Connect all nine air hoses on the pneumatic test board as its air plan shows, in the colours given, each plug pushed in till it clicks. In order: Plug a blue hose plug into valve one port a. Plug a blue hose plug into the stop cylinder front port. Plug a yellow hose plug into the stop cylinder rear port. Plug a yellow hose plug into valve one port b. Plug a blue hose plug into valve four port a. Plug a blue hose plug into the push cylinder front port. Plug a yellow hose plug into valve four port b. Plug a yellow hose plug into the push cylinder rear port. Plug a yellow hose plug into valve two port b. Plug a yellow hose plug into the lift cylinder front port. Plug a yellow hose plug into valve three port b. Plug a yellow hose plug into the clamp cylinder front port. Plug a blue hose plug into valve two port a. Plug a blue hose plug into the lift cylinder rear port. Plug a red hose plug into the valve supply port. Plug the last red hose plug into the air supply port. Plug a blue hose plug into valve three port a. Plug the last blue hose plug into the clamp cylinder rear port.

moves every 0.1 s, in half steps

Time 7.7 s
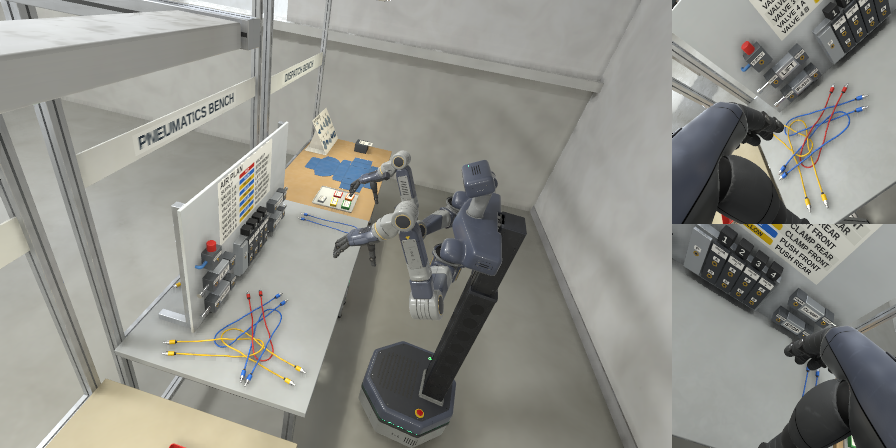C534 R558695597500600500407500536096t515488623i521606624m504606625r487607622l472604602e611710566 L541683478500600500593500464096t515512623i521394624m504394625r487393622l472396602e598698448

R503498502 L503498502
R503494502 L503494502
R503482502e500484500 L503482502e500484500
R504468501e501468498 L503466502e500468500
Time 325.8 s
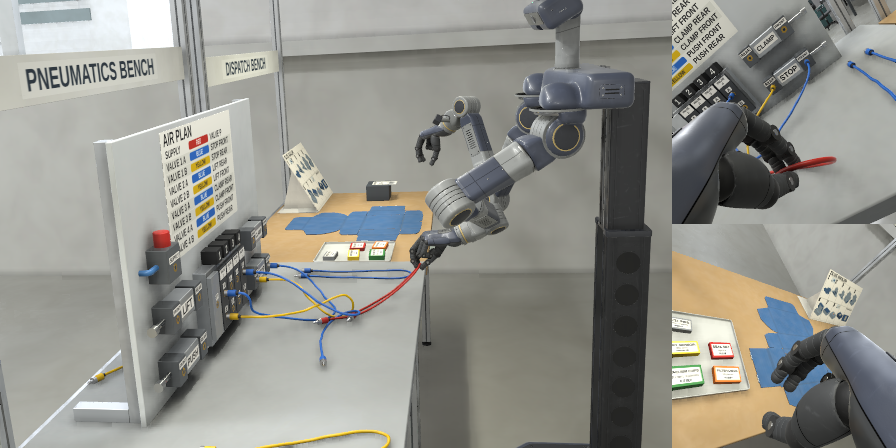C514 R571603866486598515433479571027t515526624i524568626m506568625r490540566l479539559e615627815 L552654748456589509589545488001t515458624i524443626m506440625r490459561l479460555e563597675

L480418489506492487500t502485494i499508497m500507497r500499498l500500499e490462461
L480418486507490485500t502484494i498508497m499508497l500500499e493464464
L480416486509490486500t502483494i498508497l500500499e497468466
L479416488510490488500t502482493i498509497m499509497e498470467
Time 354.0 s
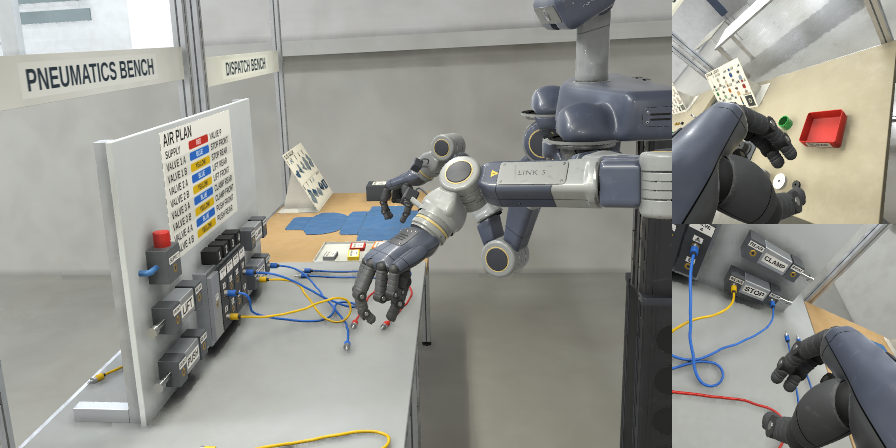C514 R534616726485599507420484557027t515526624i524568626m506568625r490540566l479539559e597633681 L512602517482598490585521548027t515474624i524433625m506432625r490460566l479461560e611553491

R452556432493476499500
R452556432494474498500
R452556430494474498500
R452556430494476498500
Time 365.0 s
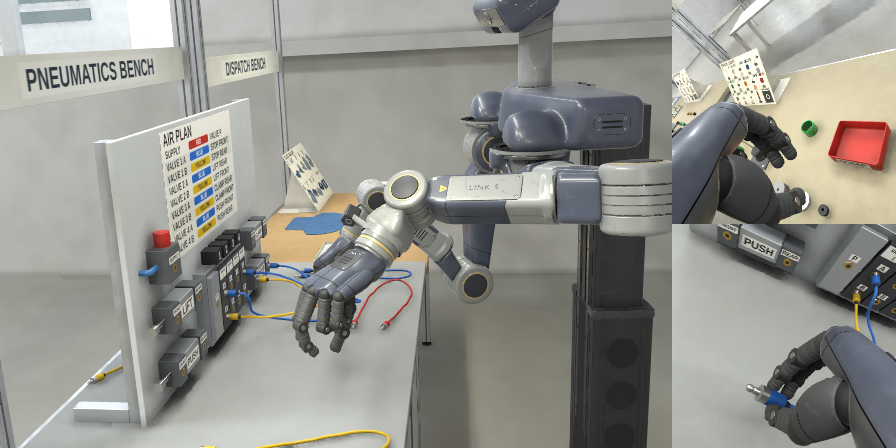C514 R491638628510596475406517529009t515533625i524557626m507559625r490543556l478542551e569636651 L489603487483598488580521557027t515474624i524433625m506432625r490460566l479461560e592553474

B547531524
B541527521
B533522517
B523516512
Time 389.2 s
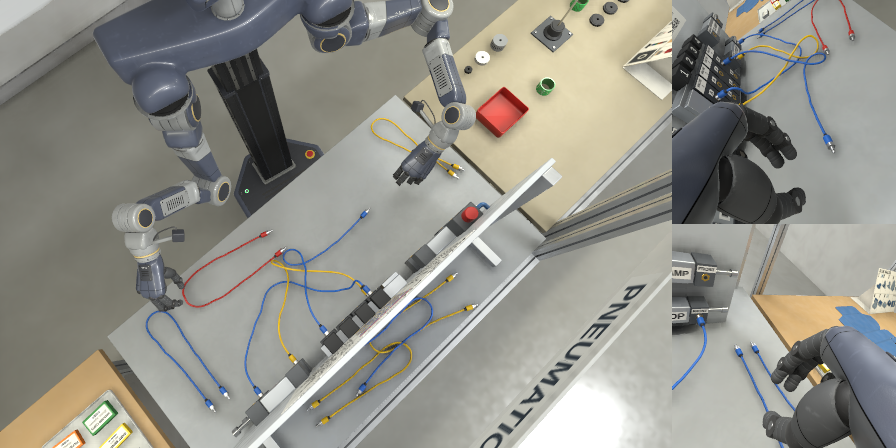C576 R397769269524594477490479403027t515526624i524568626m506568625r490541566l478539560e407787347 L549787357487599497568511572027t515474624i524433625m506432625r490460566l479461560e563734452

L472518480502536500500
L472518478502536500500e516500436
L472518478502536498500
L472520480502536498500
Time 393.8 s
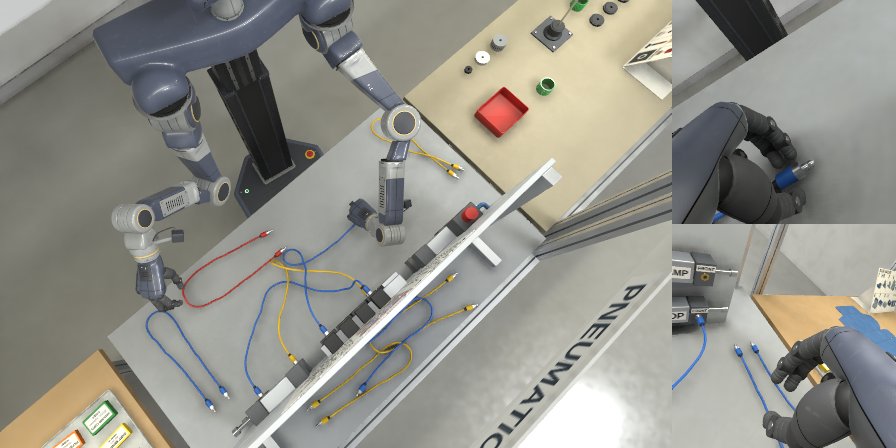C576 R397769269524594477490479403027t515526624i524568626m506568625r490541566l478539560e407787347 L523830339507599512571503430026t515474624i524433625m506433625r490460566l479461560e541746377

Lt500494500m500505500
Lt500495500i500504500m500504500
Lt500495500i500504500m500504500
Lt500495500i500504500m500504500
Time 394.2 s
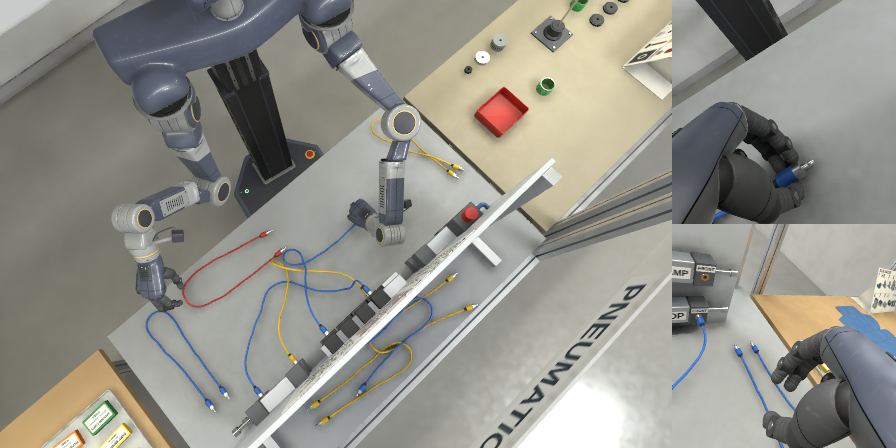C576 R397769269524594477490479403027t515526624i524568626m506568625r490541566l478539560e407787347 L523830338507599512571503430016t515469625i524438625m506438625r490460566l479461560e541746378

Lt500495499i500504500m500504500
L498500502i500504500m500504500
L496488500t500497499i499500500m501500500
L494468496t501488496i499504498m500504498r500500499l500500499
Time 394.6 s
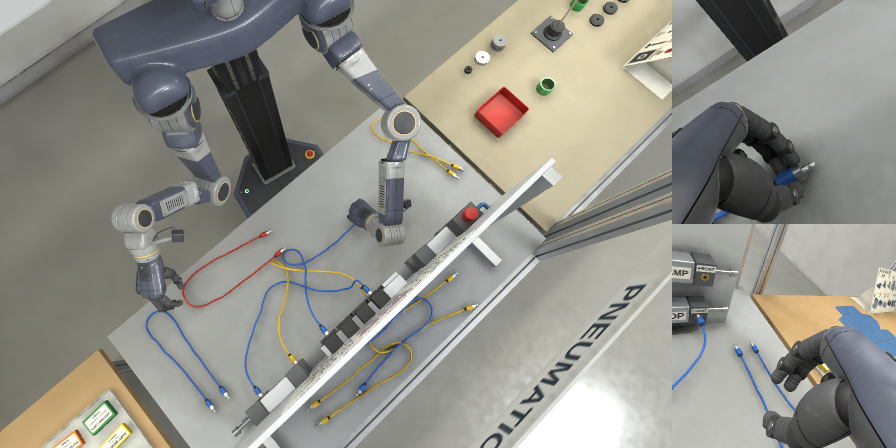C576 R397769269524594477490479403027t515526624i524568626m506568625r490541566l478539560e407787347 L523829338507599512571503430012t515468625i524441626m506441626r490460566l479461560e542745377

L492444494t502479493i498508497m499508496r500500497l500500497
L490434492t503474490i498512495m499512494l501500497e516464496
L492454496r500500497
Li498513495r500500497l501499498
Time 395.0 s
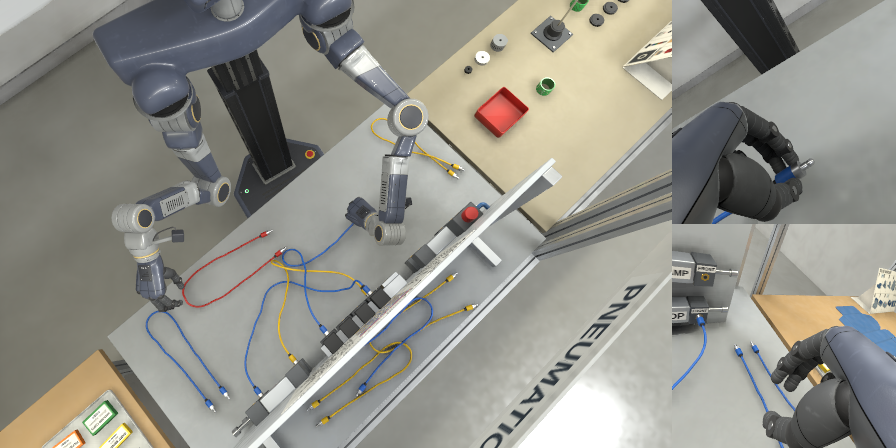C576 R397769269524594477490479403027t515526624i524568626m506568625r490541566l478539560e407787347 L521818336508599511571503430009t516465624i523440625m506441625r490460563l479461557e545739378

Ll500500498
Lr500500497l500500498
L498494500500498498500t502476490r500500497l500500498
L486468492496490492500
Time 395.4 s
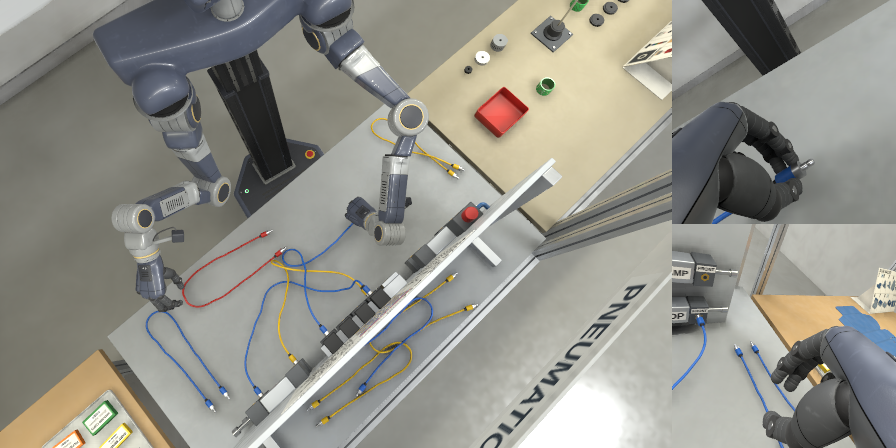C576 R397769269524594477490479403027t515526624i524568626m506568625r490541566l478539560e407787347 L521817336508599512572503430009t515465624i523441625m507441625r490460560l479460554e545739377

L474440484492480488500r500499497l500499498
L468422480490472484500
L466418476490470482500e516452502
L466418476492470482500t502477491m499512494r500499499l500499499e508448494
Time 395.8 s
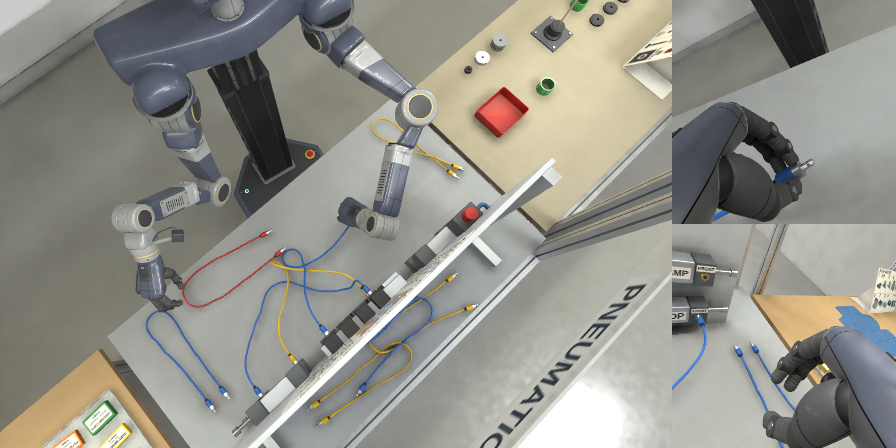C576 R397769269524594477490479403027t515526624i524568626m506568625r490541566l478539560e407787347 L515802331518598508583489445009t515465624i523441625m507441625r490459557l478459552e549731379

L466420476494468482500e502452492
L466426476496468484500e496454488
L470432478496466488500r499499499l500499499
L474440478498464492500
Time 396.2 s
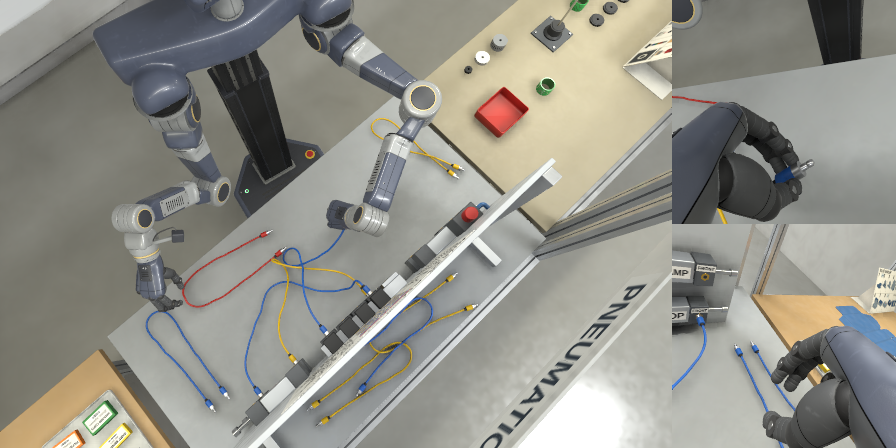C576 R397769269524594477490479403027t515526624i524568626m506568625r490541566l478539560e407787347 L508786326528596510592477467009t515465624i523441625m507441625r490458556l478458551e549721377

L476448480500464494500
L478460482500464498500
L482468484498466504500e504482502
L486476486498466506500e506488506
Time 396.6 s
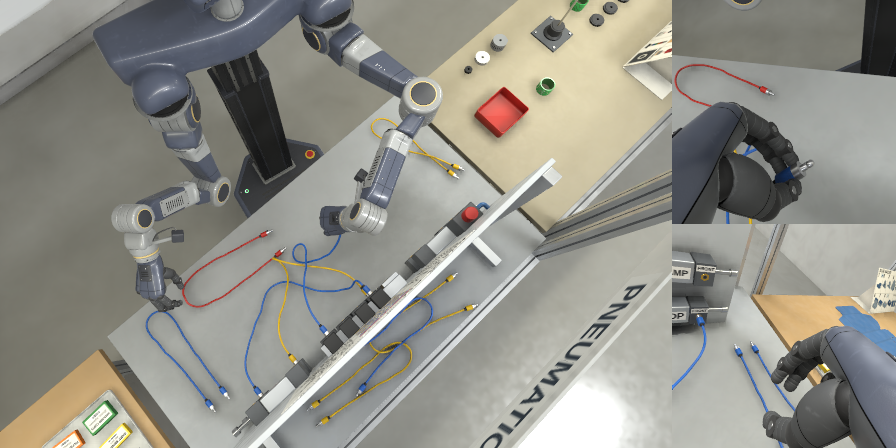C576 R397769269524594477490479403027t515526624i524568626m506568625r490541566l478539560e407787347 L503777321525595517597476493009t515465624i523441625m507441625r490458556l478458551e549716376

L488478488498464506500
L488480488498464506500
L488478486496464506500
L488480488496466506500
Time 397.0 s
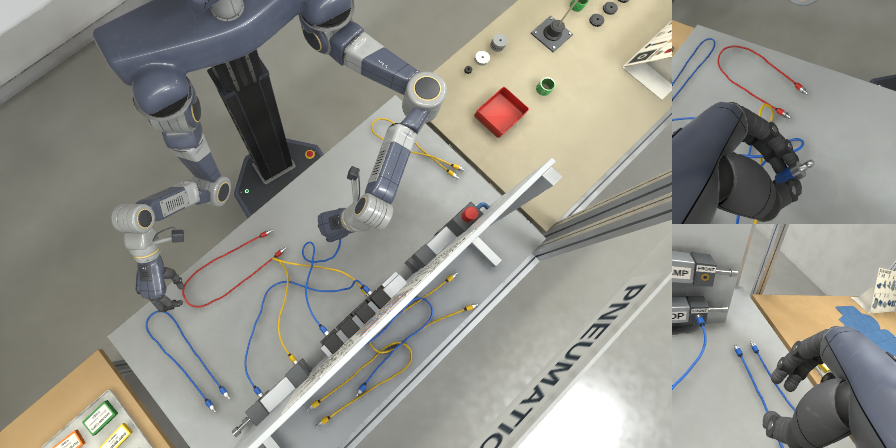C576 R397769269524594477490479403027t515526624i524568626m506568625r490541566l478539560e407787347 L500772318516596521596480520009t515465624i523441625m507441625r490458556l478458551e551716378

L486480488496466506500e512492516
L486480488496464506500e512488516
L488478488496464506500e512490516
L488478490494466506500e512492516
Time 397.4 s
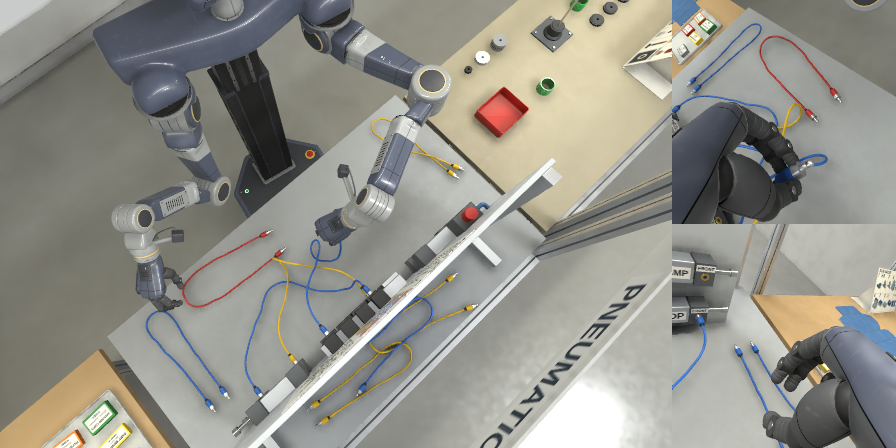C576 R397769269524594477490479403027t515526624i524568626m506568625r490541566l478539560e407787347 L497769315507597522589484542009t515465624i523441625m507441625r490458556l478458551e553713381

L488480490494466506500e510486514
L486480488494464504500
L486478488494464504500
L486480490494464504500
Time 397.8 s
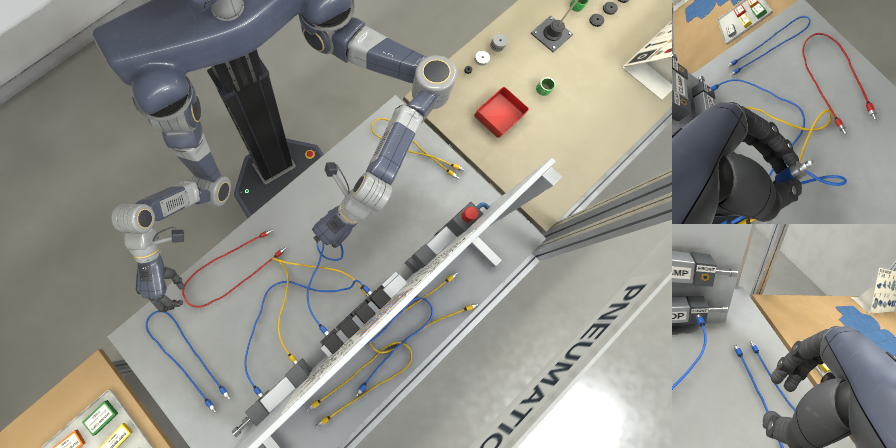C576 R397769269524594477490479403027t515526624i524568626m506568625r490541566l478539560e407787347 L493764312497598518573490567009t515465624i523441625m507441625r490458556l478458551e555710385

L488480490494464504500t503477491i499511496m498513493r500499500
L486480490494464504500e502470510
L486480490494464504500e498462508
L490482490494466504500e496462506
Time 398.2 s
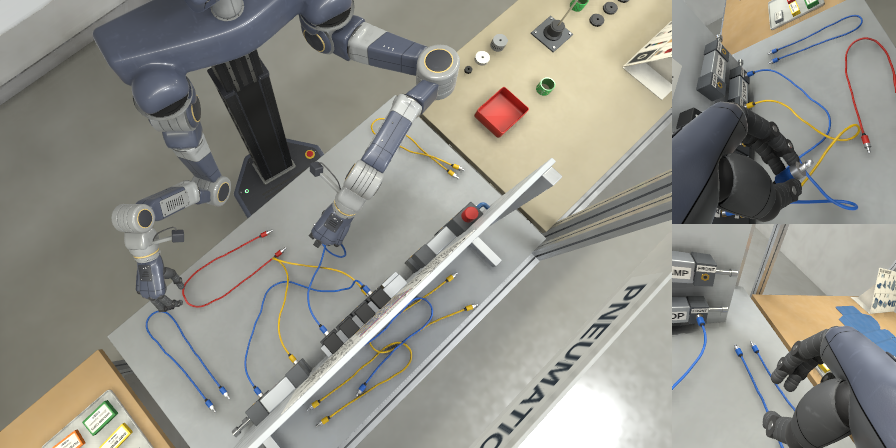C576 R397769269524594477490479403027t515526624i524568626m506568625r490541566l478539560e407787347 L490759309490599512552495585009t515465624i524441625m505441625r490457556l478458551e556703387

L492484492494466506500
L494486494494464506500
L498488494494464508500
L500490494492466508500
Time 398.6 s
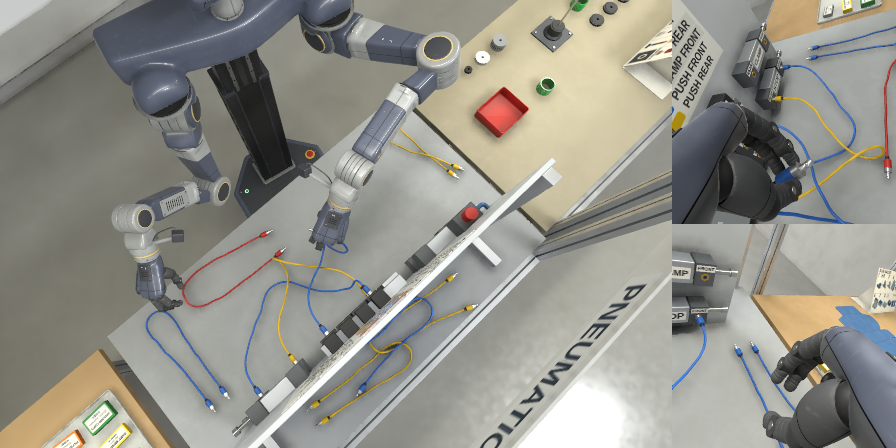C576 R397769269524594477490479403027t515526624i524568626m506568625r490541566l478539560e407787347 L488757306483598504528501596009t515465624i524441625m505441625r490457556l478458551e555695389

L500494496494466510500
L502494496494466510500
L502494496492466510500e498492504
L502494498492466510500e504512500
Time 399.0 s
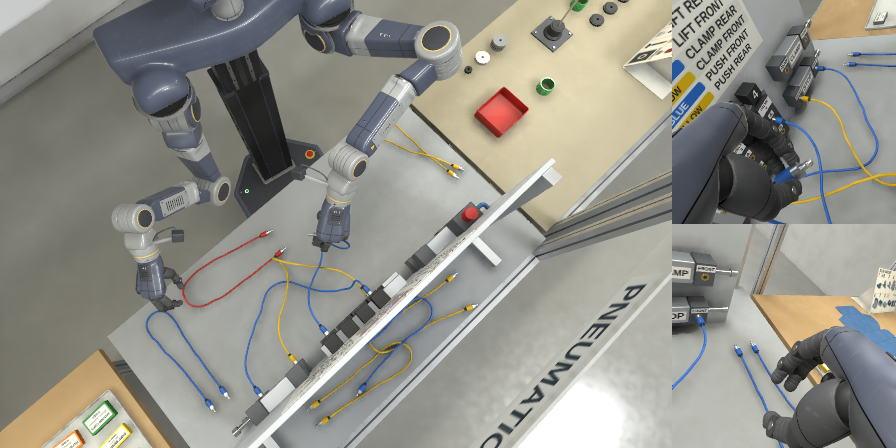C576 R397769269524594477490479403027t515526624i524568626m506568625r490541566l478539560e407787347 L488755304476597494503507600009t515465624i524441625m505441625r490457556l478458551e554691390

L502496498492466508500e506522496
L502494496490468508500
L500496496490468508500
L500494496490468506500
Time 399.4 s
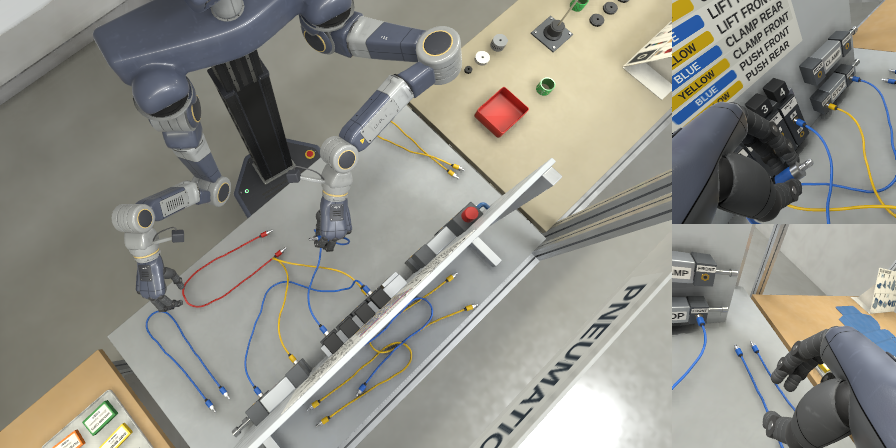C576 R397769269524594477490479403027t515526624i524568626m506568625r490541566l478539560e407787347 L489755302473595483481512597009t515465624i524441625m505441625r490457556l478458551e555694389

L500494498490468506500
L500494498490468506500e490508480
L500496498490468506500
L502496498492468504500
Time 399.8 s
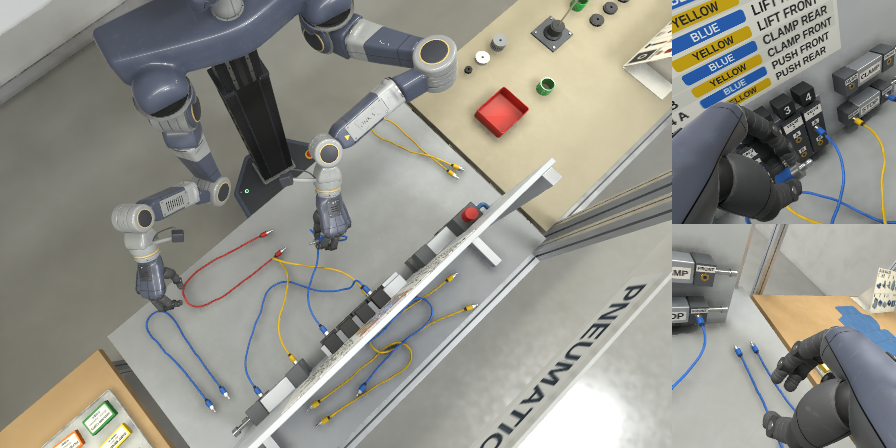C576 R397769269524594477490479403027t515526624i524568626m506568625r490541566l478539560e407787347 L489753300474591467454518587009t515465624i524441625m505441624r490457556l478458551e553696385

L502496500494466504500e480504470
L502496504498466504500
L504496506504466506500
L506498508510466508500e474496474
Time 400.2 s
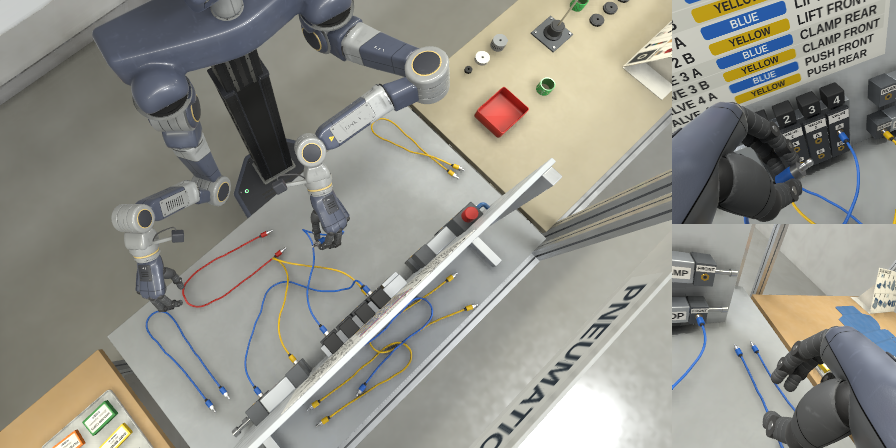C576 R397769269524594477490479403027t515526624i524568626m506568625r490541566l478539560e407787347 L490753300480590460436518574009t515465624i524441625m505441624r490457556l478458551e548697379

L506498510512468510500e478492480
L508498512514470512500
L510498514516470512500
L508498516516470514500
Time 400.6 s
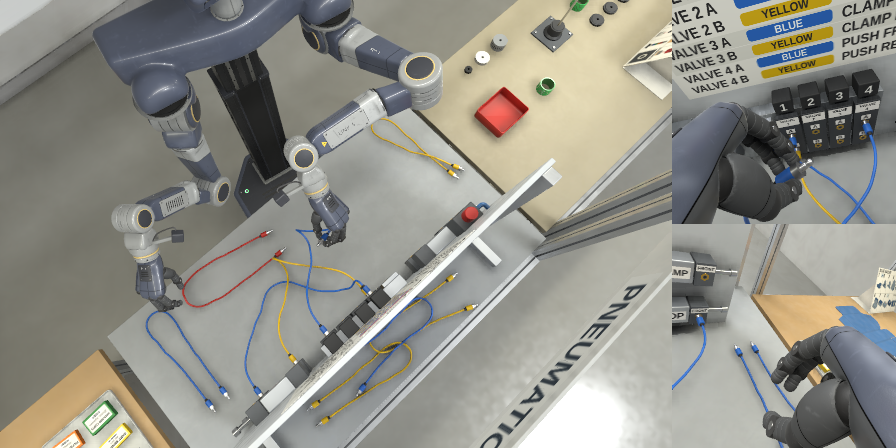C576 R397769269524594477490479403027t515526624i524568626m506568625r490541566l478539560e407787347 L492753302481592465417504555009t515465624i524441625m505441624r490457556l478458551e545696376

L510498516514470514500
L510500514514472516500
L510500514514472516500e496506494
L510500514512472516500e496502496
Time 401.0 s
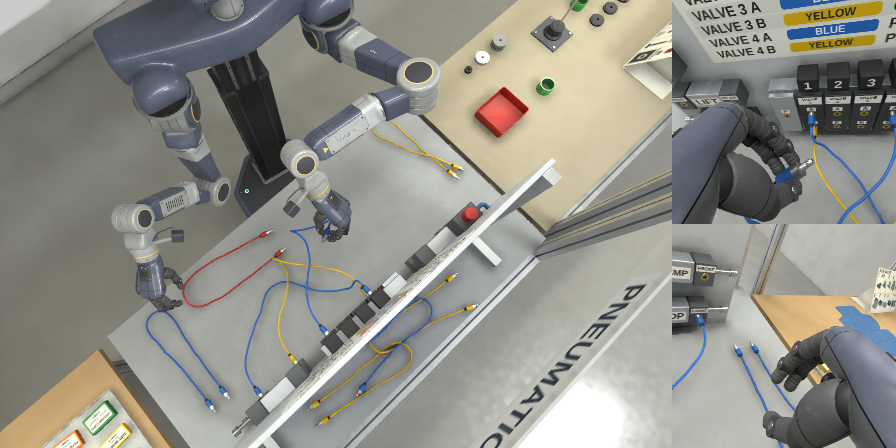C576 R397769269524594477490479403027t515526624i524568626m506568625r490541566l478539560e407787347 L494753305477593471407488535009t515465624i524441625m505441624r490457556l478458551e544698374

L510498514510472518500e500502500
L510498514508472518500e504498504
L510500514508474516500e504498504
L508500512506484510500
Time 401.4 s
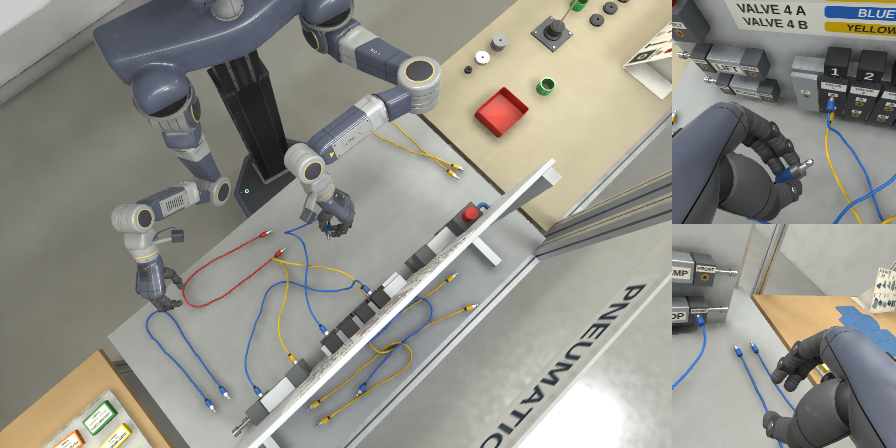C576 R397769269524594477490479403027t515526624i524568626m506568625r490541566l478539560e407787347 L495753308471592472404474514009t515465624i524441625m505441624r490457556l478458551e544697375

hold
Lt502477491i498512495m501512494
hold
hold
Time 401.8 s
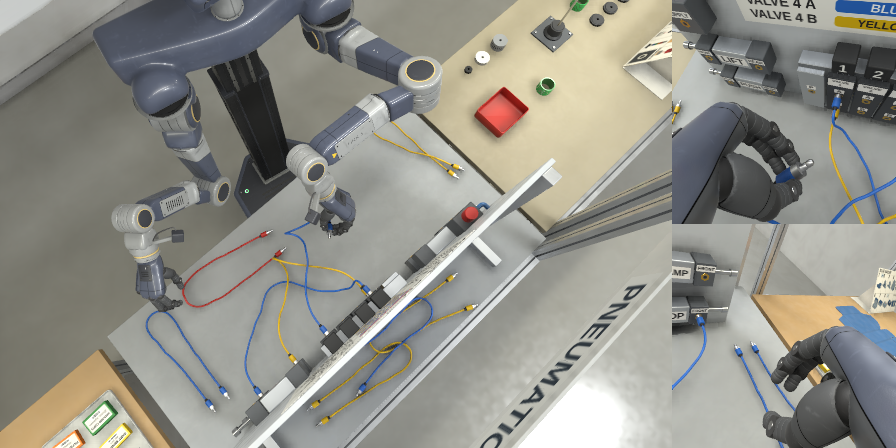C576 R397769269524594477490479403027t515526624i524568626m506568625r490541566l478539560e407787347 L496753308470591472405472511009t515466624i524442625m507441624r490457556l478458551e544698375

L504500508502488508500
L508500514504476516500
L512500516504472520500
L512500516504474520500
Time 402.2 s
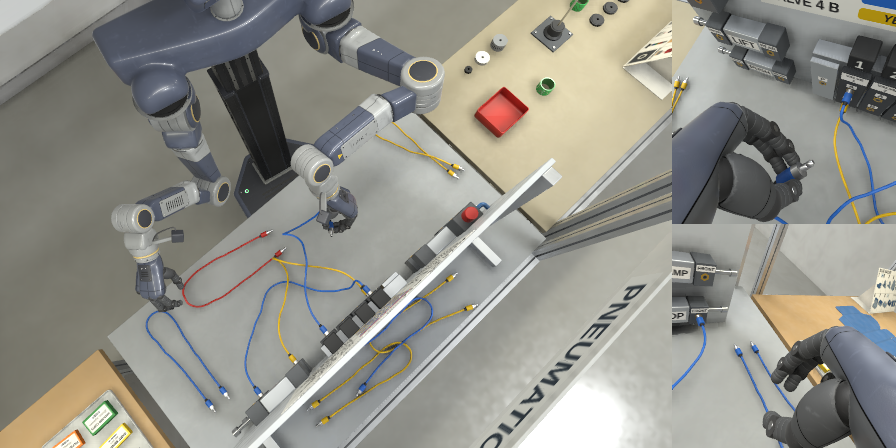C576 R397769269524594477490479403027t515526624i524568626m506568625r490541566l478539560e407787347 L497753310466589470407463497009t515466624i524442624m507441624r490457556l478458551e546700376

L510500516502474520500e516510514
L510500516500474520500
L508500516500474520500
L508500516500476518500
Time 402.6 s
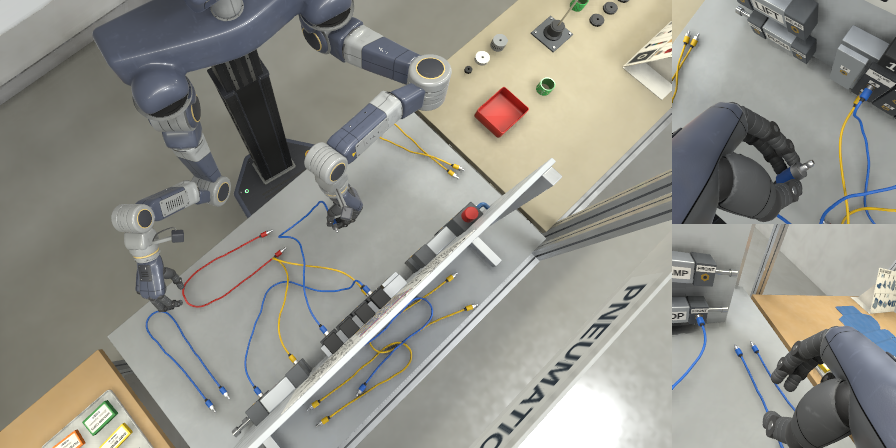C576 R397769269524594477490479403027t515526624i524568626m506568625r490541566l478539560e407787347 L499753312460584464415451481009t515466624i524442624m507441624r490457556l478458551e550703380

L506500512500486510500
L502498506500496504500
hold
hold
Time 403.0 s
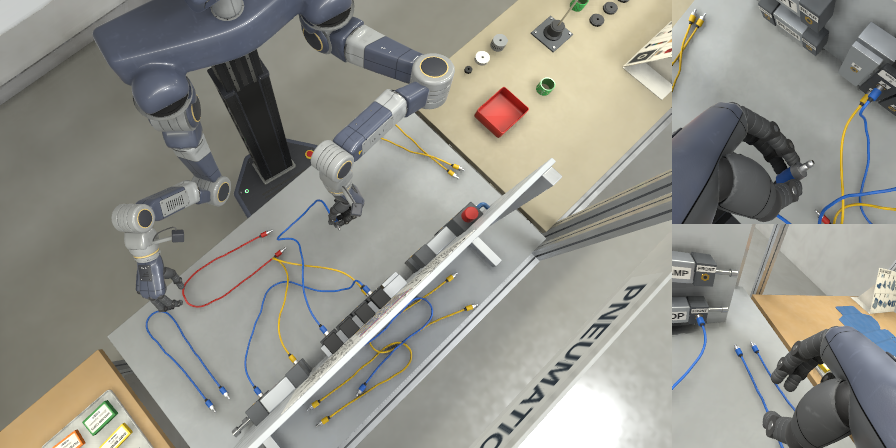C576 R397769269524594477490479403027t515526624i524568626m506568625r490541566l478539560e407787347 L499753313457581460420445474009t515466624i524442624m507441624r490457556l478458551e552704381

hold
hold
hold
Lt503476491i497511496m498512494
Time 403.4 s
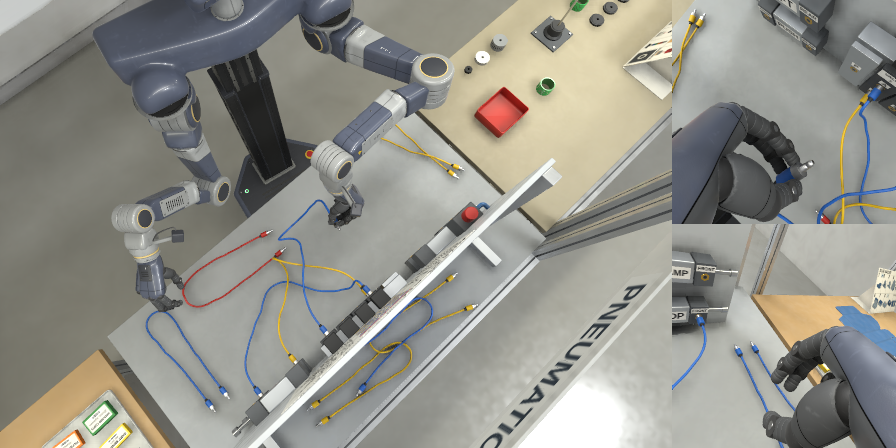C576 R397769269524594477490479403027t515526624i524568626m506568625r490541566l478539560e407787347 L499753313457581460420445474009t515466624i524442624m507441624r490457556l478458551e552704381

hold
hold
hold
hold
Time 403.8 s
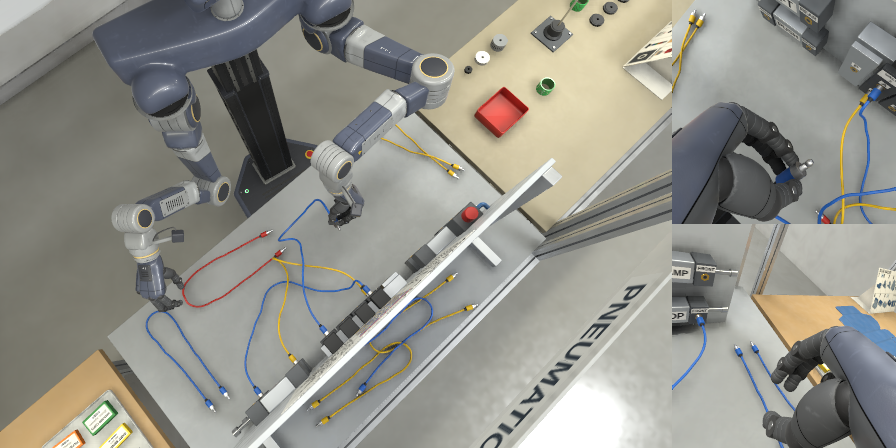C576 R397769269524594477490479403027t515526624i524568626m506568625r490541566l478539560e407787347 L499753313457581460420446474009t515466624i523441625m506441624r490457556l478458551e552704381

hold
hold
hold
hold
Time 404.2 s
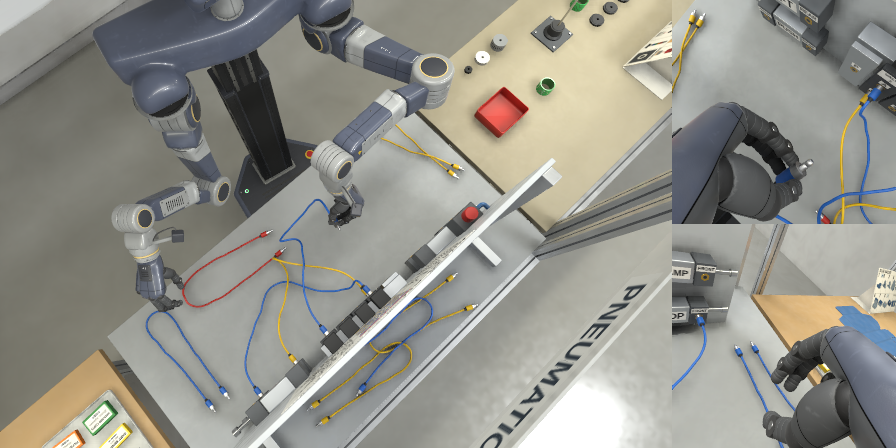C576 R397769269524594477490479403027t515526624i524568626m506568625r490541566l478539560e407787347 L499753313457581460420446474009t515466624i523441625m506441624r490457556l478458551e552704381

hold
hold
hold
hold
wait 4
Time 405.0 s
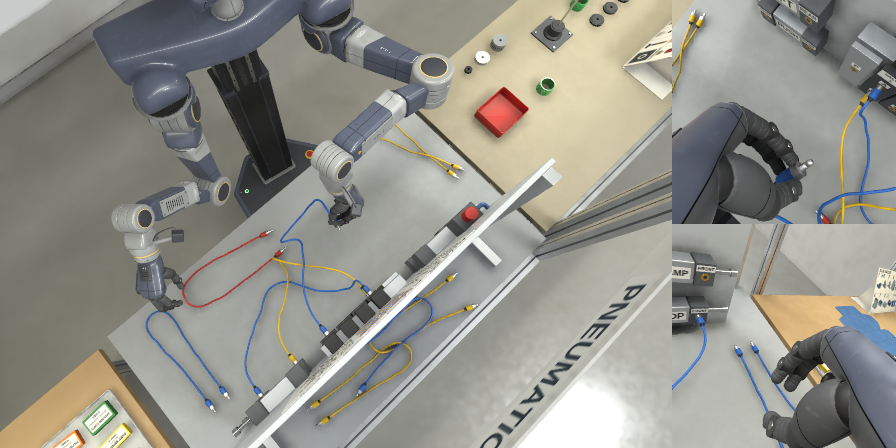C576 R397769269524594477490479403027t515526624i524568626m506568625r490541566l478539560e407787347 L499753313457581460420446474009t515466624i523441625m506441624r490457556l478458551e552704381

hold
hold
hold
hold
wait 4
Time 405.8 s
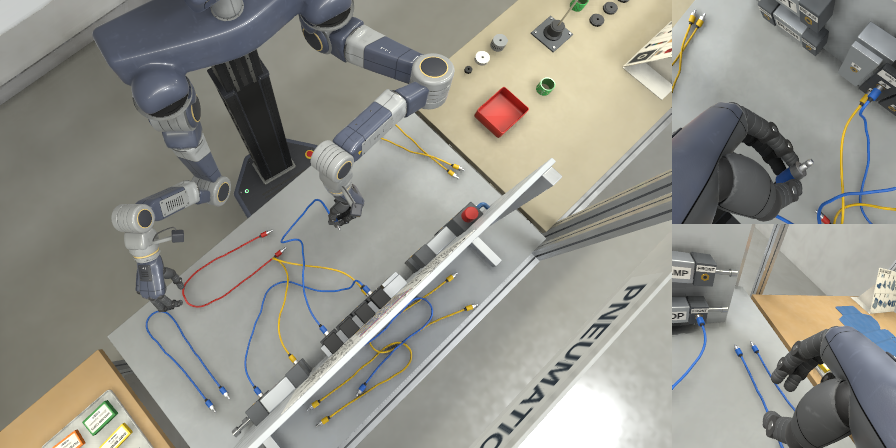C576 R397769269524594477490479403027t515526624i524568626m506568625r490541566l478539560e407787347 L499753313457581460420446474009t515466624i523441625m506441624r490457556l478458551e552704381

hold
hold
hold
hold
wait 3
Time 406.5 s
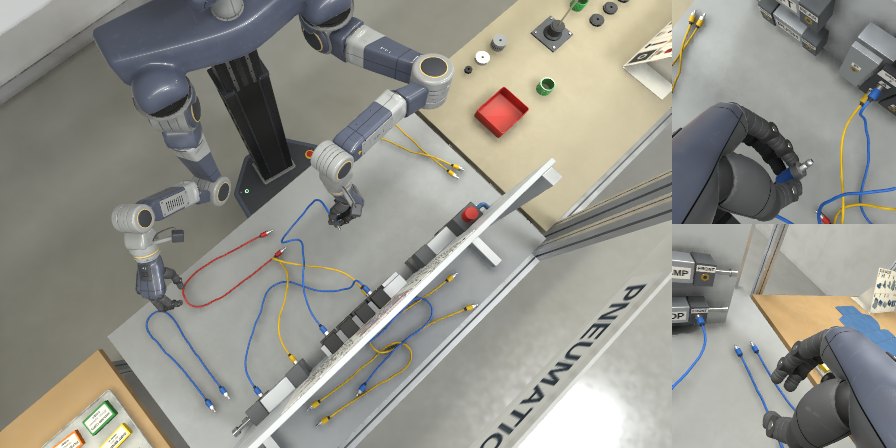C576 R397769269524594477490479403027t515526624i524568626m506568625r490541566l478539560e407787347 L499753313457581460420446474009t515466624i523441625m506441624r490457556l478458551e552704381

L522520514498494502500
L546544524496490504500
L560554532496490504500e538530552
L564556532496488504500e540530562
